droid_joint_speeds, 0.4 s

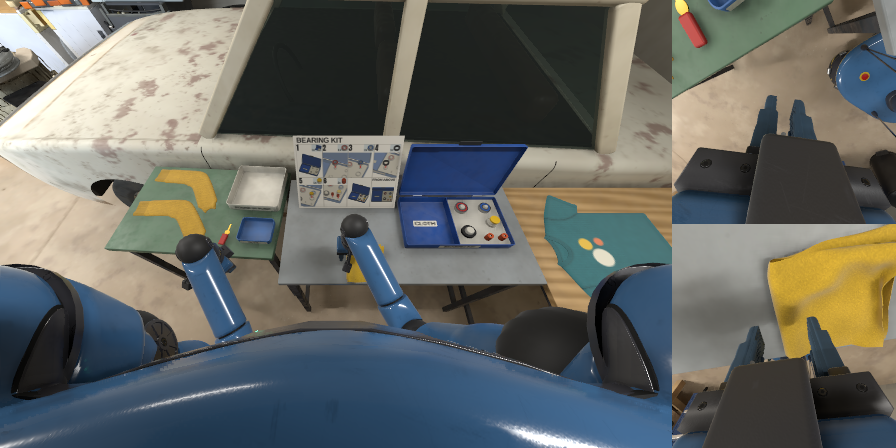R joints -27 1 106 0 -108 29, 401 -52 59, 0 0 -100, -3 -100 0, 51. L joints 28 -11 127 0 -106 -70, 352 361 104, 16 8 -98, -66 -74 -16, 18. Torso joints 739. Base. Head 0 60. Camera 97 0 828, 50 0 -87, 0 -100 0

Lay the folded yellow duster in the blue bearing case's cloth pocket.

[0.01, -0.02, -0.12, 0.00, 0.14, -0.03, 0.45, 0.00, 0.00, 0.00, 0.00, 0.00, 0.00, 0.81, 0.000, 0.000, 0.000, 0.000, 0.00, 0.00]
